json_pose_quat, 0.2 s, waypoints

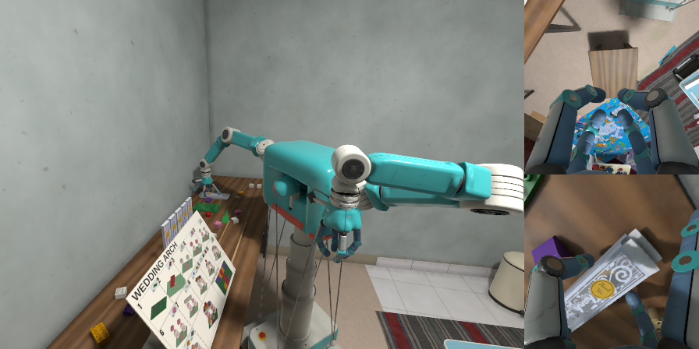R 211 -764 27, 1 0 -100, -61 -79 0, 54, tips 0 -34 123, 93 0 111, 0 33 123, -92 0 112. L 285 411 359, 0 0 -100, -62 -79 0, 23, tips 0 18 123, 18 0 123, 0 -18 123, -18 0 123. Base. Camera 680 721 710, -49 -80 -33, -86 51 3
{"right": {"position": [0.211, -0.764, 0.027], "rotation": [0.000, -0.947, 0.320, -0.004], "gripper": 0.054, "thumb": [0.000, -0.034, 0.123], "index": [0.093, 0.000, 0.111], "middle": [0.000, 0.033, 0.123], "ring": [-0.092, 0.000, 0.112]}, "left": {"position": [0.285, 0.411, 0.359], "rotation": [0.002, -0.945, 0.328, 0.001], "gripper": 0.023, "thumb": [0.000, 0.018, 0.123], "index": [0.018, 0.000, 0.123], "middle": [0.000, -0.018, 0.123], "ring": [-0.018, 0.000, 0.123]}, "base": [0.000, 0.000, 0.000]}

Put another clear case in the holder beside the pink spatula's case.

{"right": {"position": [0.212, -0.764, 0.027], "gripper": 0.049, "thumb": [0.000, -0.030, 0.123], "index": [0.096, 0.000, 0.108], "middle": [0.000, 0.028, 0.123], "ring": [-0.096, 0.000, 0.108]}, "left": {"thumb": [0.000, 0.019, 0.123], "index": [0.018, 0.000, 0.124]}}
